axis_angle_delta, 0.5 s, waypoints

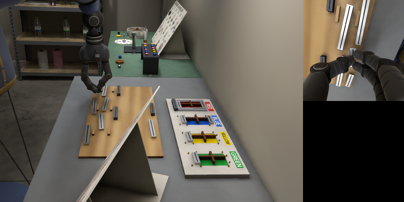R 526 109 62, 2 1 -100, -94 -33 -2, 0, tips 0 -9 176, 15 8 178, -15 8 178. Base. Camera 855 -1009 561, -9 90 -43, 99 12 4

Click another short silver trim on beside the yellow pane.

position: 18.3 -8.7 0.8; rotation: -0.02 0.03 -1.00 3.6; thumb: 0.0 1.4 -0.7; index: 0.0 -1.1 -0.5; middle: 0.0 -1.1 -0.5
base: 0.0 0.0 0.0
